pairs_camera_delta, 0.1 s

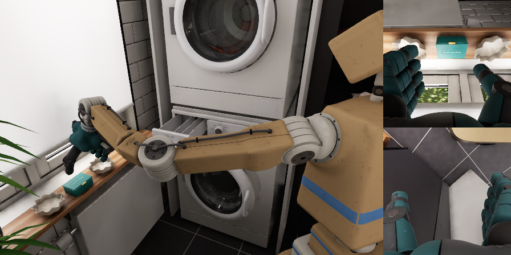R 674 291 1314, 5 89 46, -95 18 -25, 156, tips 0 -96 181, 43 93 184, 14 93 184, -14 93 184, -43 93 184. L -421 125 1025, -36 72 60, -45 43 -78, 106, tips 0 68 181, 43 -64 184, 14 -64 184, -14 -64 184, -43 -64 184. Camera 1424, -5 -89 -46

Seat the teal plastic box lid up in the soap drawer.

R: position x=+1 y=+8 z=+3 rotation rx=+0.0 ry=+0.0 rz=+0.1 | L: position x=+1 y=+7 z=+4 grip=+1 thumb thumb_x=+0 thumb_y=+1 thumb_z=+0 index index_x=+0 index_y=+0 index_z=+0 middle middle_x=+0 middle_y=+0 middle_z=+0 ring ring_x=+0 ring_y=+0 ring_z=+0 little little_x=+0 little_y=+0 little_z=+0
